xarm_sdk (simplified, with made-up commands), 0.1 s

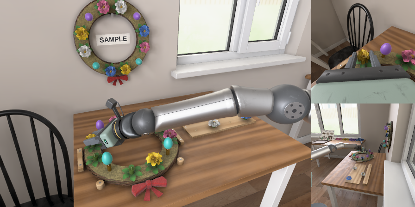R 922 280 59, 87 14 -47, 17 -99 1, 38. Base. Camera 483 645 454, 42 -79 -45, -88 -47 0
arm.set_servo_cartesian([922.2, 279.7, 58.8, 179.2, -62.2, 10.2])
arm.set_gripper_position(297)
base.move(0.0, 0.0, 0.0)

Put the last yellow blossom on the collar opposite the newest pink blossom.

arm.set_servo_cartesian([922.4, 278.9, 57.7, 178.1, -62.2, 11.1])
arm.set_gripper_position(444)
base.move(-0.2, -0.1, 0.0)
